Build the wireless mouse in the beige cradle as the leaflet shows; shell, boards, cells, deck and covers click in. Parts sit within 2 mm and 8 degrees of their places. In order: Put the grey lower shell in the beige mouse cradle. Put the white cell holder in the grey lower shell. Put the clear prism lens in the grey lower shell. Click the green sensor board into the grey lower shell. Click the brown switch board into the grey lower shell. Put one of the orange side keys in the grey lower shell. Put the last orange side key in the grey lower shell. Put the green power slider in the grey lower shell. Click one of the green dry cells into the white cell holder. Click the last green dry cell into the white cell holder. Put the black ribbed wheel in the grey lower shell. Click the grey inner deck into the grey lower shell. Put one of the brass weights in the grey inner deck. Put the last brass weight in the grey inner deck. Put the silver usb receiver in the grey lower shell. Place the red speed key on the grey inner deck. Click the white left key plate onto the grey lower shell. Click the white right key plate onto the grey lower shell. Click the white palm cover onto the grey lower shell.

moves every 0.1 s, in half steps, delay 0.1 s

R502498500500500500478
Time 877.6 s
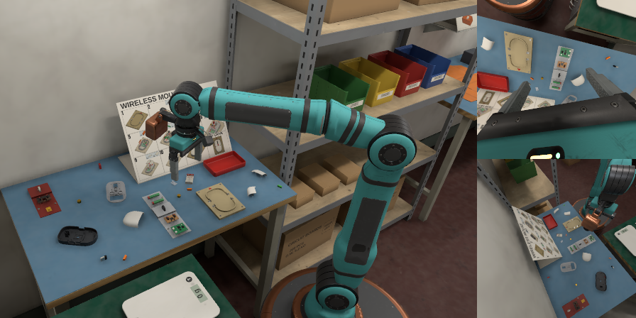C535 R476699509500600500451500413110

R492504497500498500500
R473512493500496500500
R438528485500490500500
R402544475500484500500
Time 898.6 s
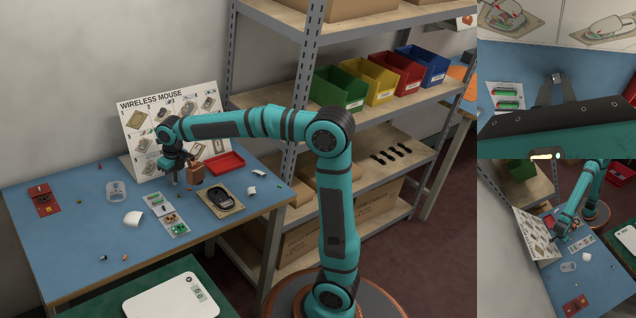C535 R460756561503600503560496580019

hold
hold
R502498500
hold
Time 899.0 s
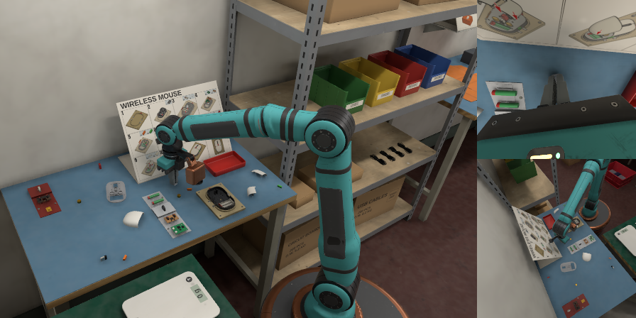C535 R459756561503600503560496580004

hold
R502478500500502500500
R506460497500506500500
R513442492500524502500
R525440487500546502500
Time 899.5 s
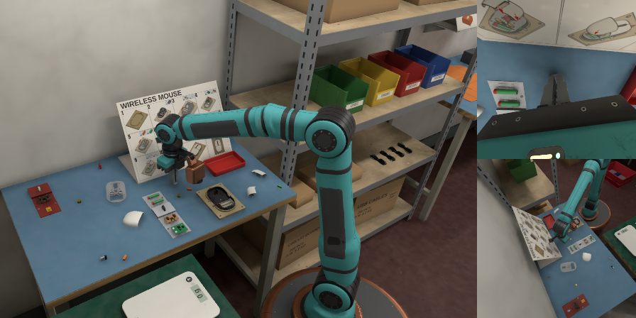C535 R460752561503600503561496579004

R536452482500576502500
R546470477498598500500
R551486474498612500500
R553494474498616502500
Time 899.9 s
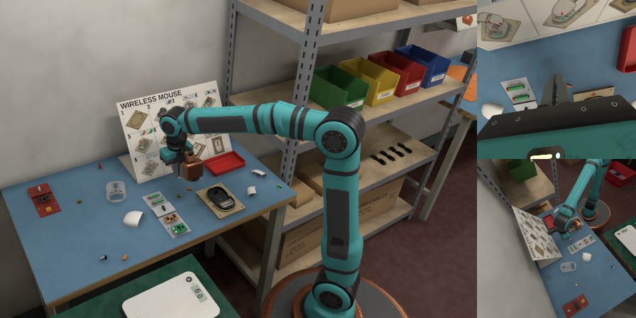C535 R465745558503600502589496546004

R555496473500618502500
R555496473500618502500
R555496471500618502500
R553498472500618502500
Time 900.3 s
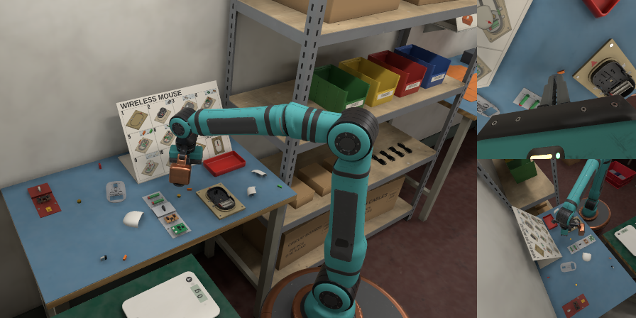C535 R473745554503600500599497488004

R553498474500618502500
R553498474500618502500
R555498473500618502500
R555498473500618502500
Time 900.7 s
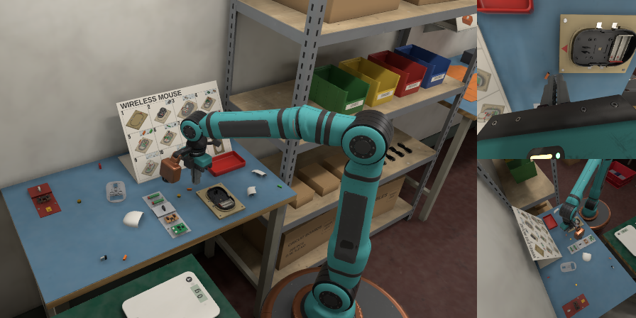C535 R482745550502600499569498428004

R555498473502618502500
R555498473502618502500
R553496474502618500500
R553498474500618500500
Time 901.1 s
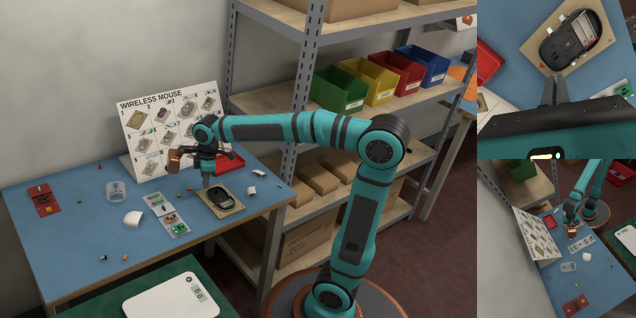C535 R492745545499600499499499400004

R554500476500616500500
R552504476502612500500
R546510479502596500500
R536518482502576498500
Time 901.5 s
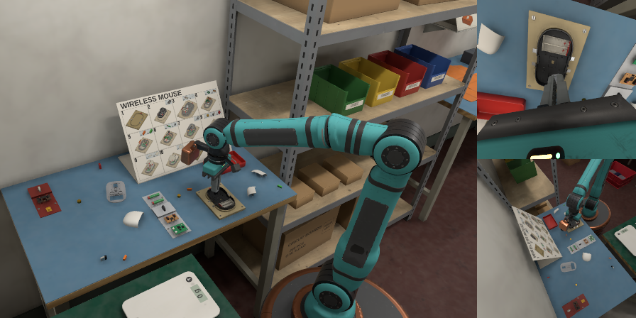C535 R499745542499600499444499417004

R523524489500548498500
R511524495
R504514498500508500500
R502506498
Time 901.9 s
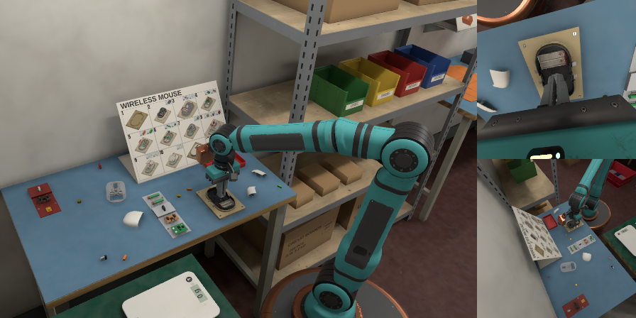C535 R504749539500600500419500442004

hold
hold
hold
R502506500
R502514500500502500500
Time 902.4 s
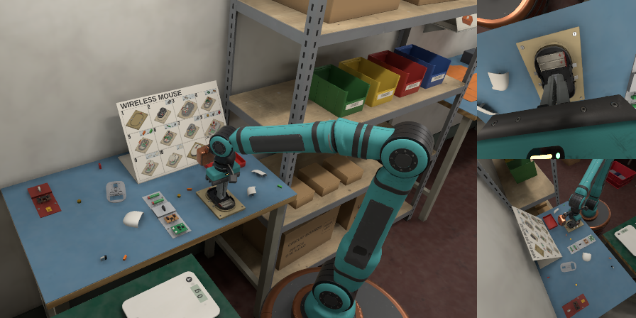C535 R504750539500600500418500442004

R502516500
R500512500
R500506500
hold
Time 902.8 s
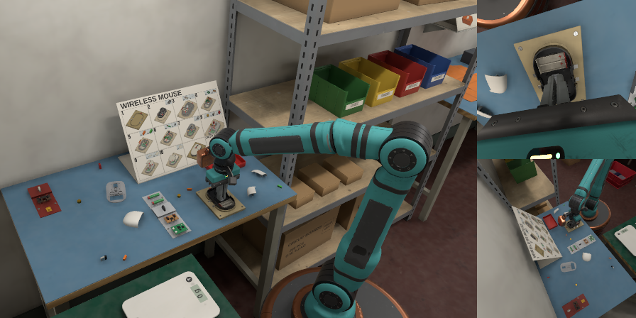C535 R504753539500600500418500443004

hold
R502498500500500500510
R502498500500500500506
hold
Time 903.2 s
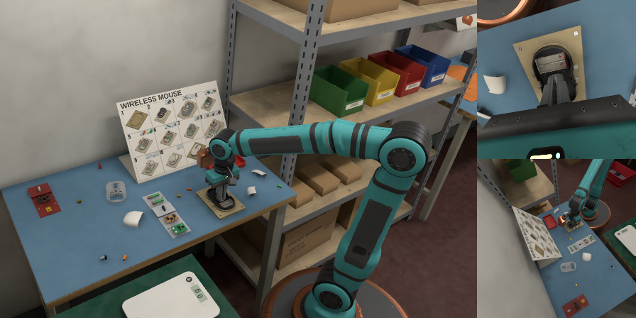C535 R504753539500600500418500443014

hold
R502494500
R502480500
R500464498500502500500
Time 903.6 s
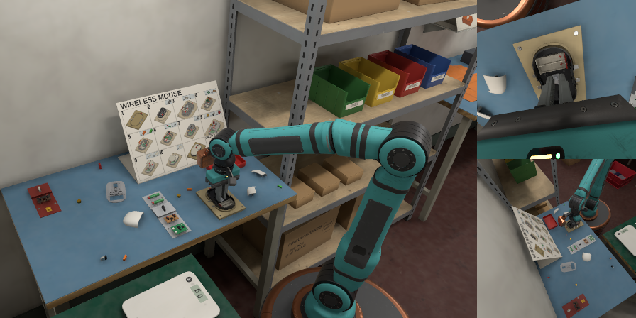C535 R504753539500600500418500443010

R490450487500512500500
R479444472500528500500
R458452447500556500500
R439466425500582500500
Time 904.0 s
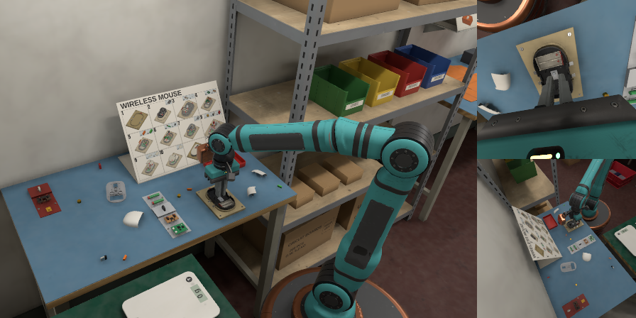C535 R503746538500600500415500448010

R425482408500600500500
R418492403500608500527
R416496399498612500500
R416498399498612502500
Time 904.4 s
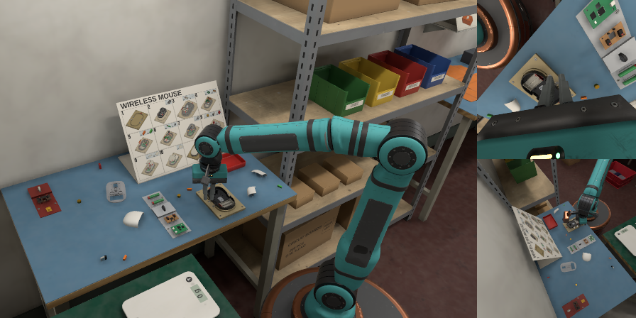C535 R491742525500600501400500497010

R416502399498612502500
R418506403498608502500
R430518416498594500500
R444528432498574500500
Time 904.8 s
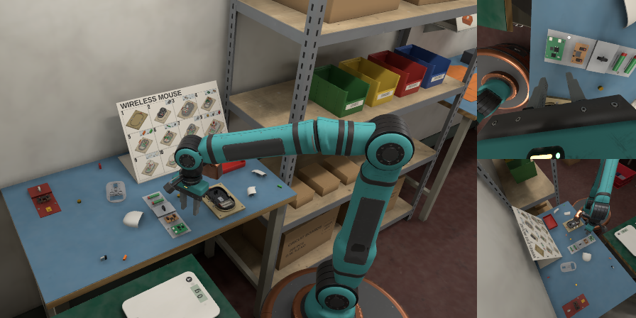C535 R475743506500600501423499563037

R467532458498546500500
R484526480
R495516495
hold
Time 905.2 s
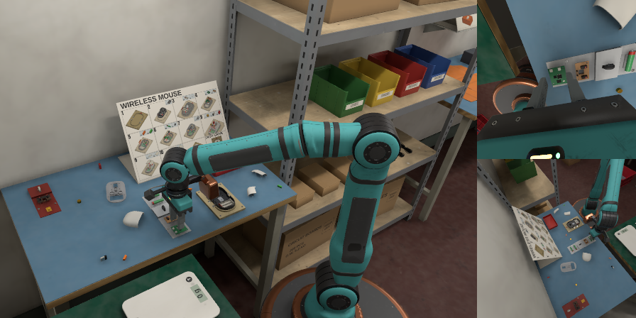C535 R470747499500600501442500581037

R502502500
hold
hold
hold
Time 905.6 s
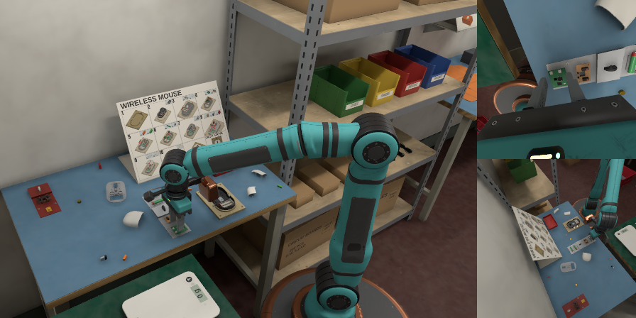C535 R469748499500600500442500582037

R502512500500502500500
R502524500
R502528500
R502522500
R502512500
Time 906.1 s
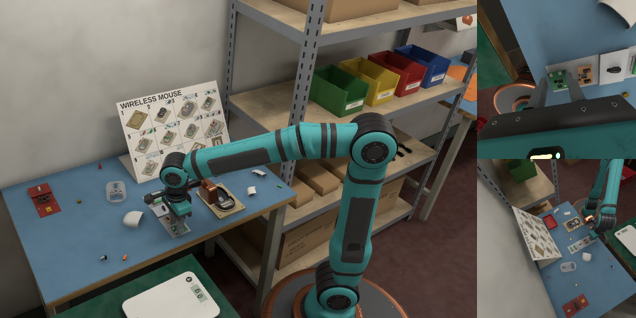C535 R469752499500600500443500582037

hold
hold
hold
R502498500500500500480
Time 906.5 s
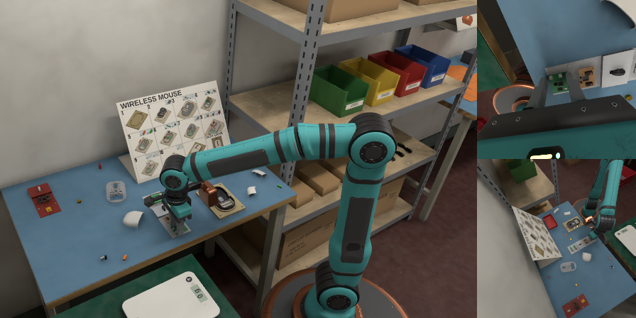C535 R469754499500600500443500582037

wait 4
R502498500500500500492
hold
hold
R502482500
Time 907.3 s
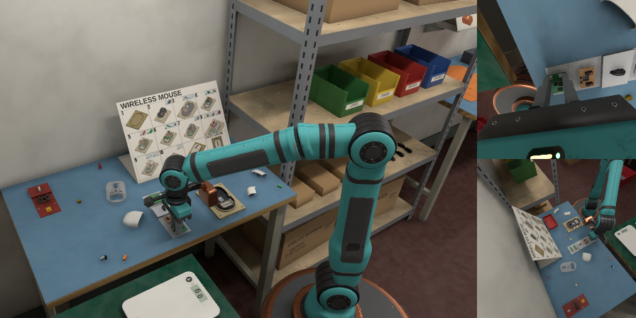C535 R469754499500600500443500582023

R504466504
R516456514
R530456533
R556466564
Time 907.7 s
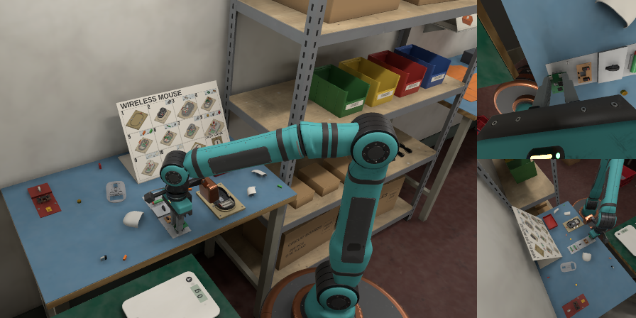C535 R470749500500600500443500582023

R577476592
R596488612
R600494619
R602498619
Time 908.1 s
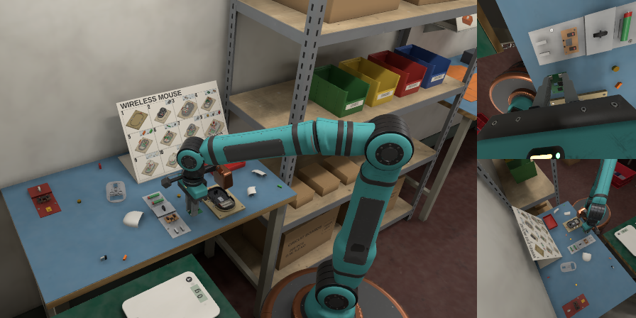C535 R484745517500600499443501582023

R600502615
R586508601
R570518581
R544520549
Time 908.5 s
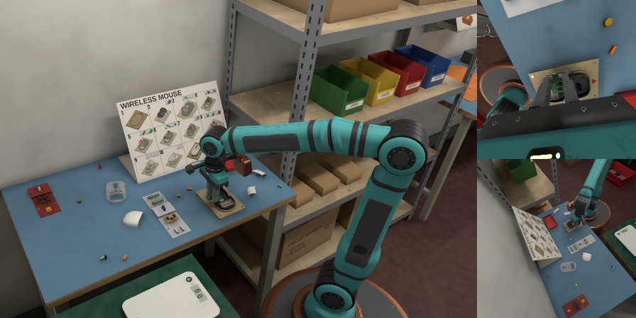C535 R499747534500600499443501582023

R523520526
hold
R502506502
hold
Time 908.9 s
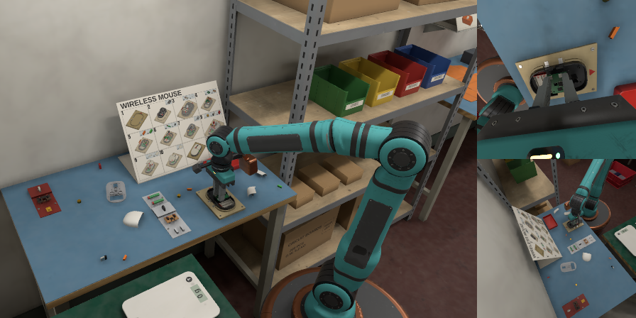C535 R502749538500600500443500582023

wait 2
R502500500
R502504498
R500506498
R500508498
